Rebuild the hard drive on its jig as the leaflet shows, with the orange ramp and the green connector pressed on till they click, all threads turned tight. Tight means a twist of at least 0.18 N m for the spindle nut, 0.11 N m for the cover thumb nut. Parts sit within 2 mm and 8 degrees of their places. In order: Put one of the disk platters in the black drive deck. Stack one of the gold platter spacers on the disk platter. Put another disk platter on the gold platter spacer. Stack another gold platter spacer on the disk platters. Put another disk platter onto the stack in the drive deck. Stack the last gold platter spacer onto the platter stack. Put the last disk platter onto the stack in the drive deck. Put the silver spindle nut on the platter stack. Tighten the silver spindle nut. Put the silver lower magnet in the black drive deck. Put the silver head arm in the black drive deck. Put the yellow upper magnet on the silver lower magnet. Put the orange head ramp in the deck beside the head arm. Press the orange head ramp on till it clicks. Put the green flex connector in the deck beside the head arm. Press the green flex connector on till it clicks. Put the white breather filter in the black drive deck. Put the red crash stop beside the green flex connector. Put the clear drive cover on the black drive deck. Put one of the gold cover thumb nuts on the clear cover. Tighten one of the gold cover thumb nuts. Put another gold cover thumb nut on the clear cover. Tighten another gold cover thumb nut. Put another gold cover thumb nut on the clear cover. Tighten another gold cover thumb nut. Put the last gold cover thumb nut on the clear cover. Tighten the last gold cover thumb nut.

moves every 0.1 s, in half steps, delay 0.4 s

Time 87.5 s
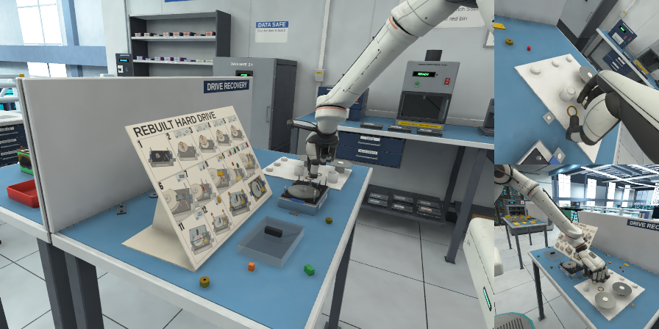C518 R559593503501600502513498599020t524537655i524596657m509561606r486557594l470555585e597459401

R502520497502500501500
R502512497
R501504498
hold
hold
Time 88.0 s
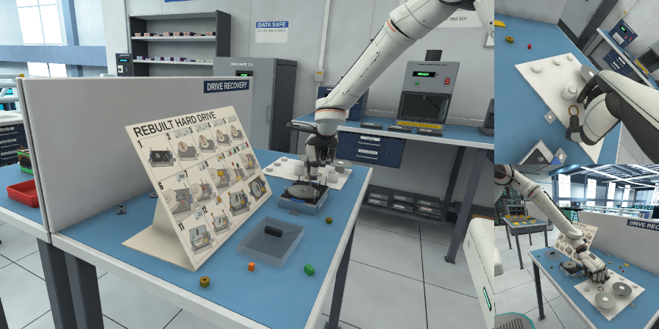C518 R559596503501600502513498599020t524537655i524596657m509561606r486557594l470555585e596461402

Rt501500500
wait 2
Rt501504500i501495500
hold
Rt500504500
Ri500495500
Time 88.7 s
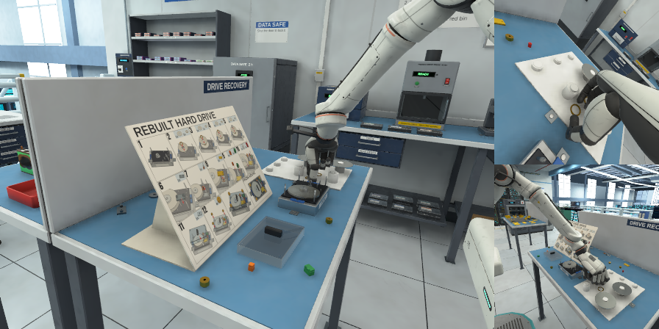C518 R559597503500600503513497599020t524537654i524596656m509561606r486557594l470555585e596461403

Rt500502500
Ri500496500
Rt500498500i500500501
Rt500504499i501495498m500500498r500501498l500500499
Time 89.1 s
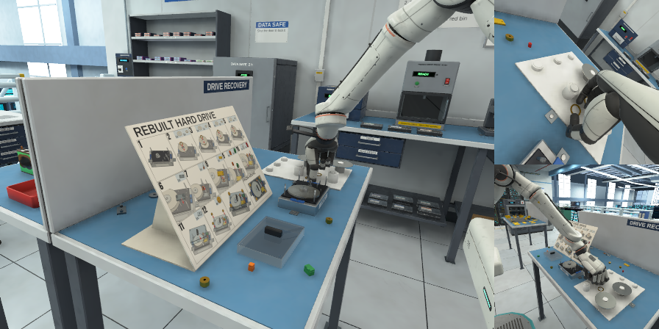C518 R559597503500600503513497599014t525541654i525591656m509561606r486557594l470555585e596461403

Rt501512496i502488495m500500495r500500496l500500496
Rt502517494i503484493r500500496l501501496
Rm500500495r500500496l501501496
Ri503483492m500500495r500500496l501501496
R502496497r500500496
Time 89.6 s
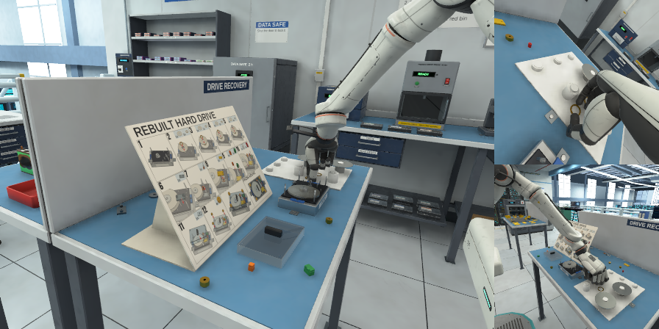C518 R559597503500600503513497599012t524542654i525588656m509561604r486557593l470555584e596461403

R502488497m500500496r500501496l500501497
R501478494t501515494i502485493m500500496r500501496l500501497
R502470489t501511496i502490496m500500496r499501496l500501497
R503464480497498501500t501508497i502492497m500500496r499501496l500501497
